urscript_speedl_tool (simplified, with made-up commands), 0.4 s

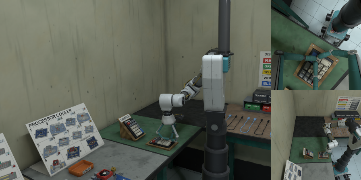R 182 709 1447, 10 99 14, -56 17 -81, 10, tips 0 -5 167, 13 6 168, -13 6 168. Base. Camera 724, -1 24 97, 100 6 0

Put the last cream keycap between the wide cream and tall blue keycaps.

speedl(in_tool([0.001, 0.004, 0.013, 0.00, 0.00, 0.00]), a=5)
rq_move(248)
set_thumb([0.000, 0.000, 0.000])
set_index([0.000, 0.000, 0.000])
set_middle([0.000, 0.000, 0.000])
set_base([0.000, 0.000, 0.000])
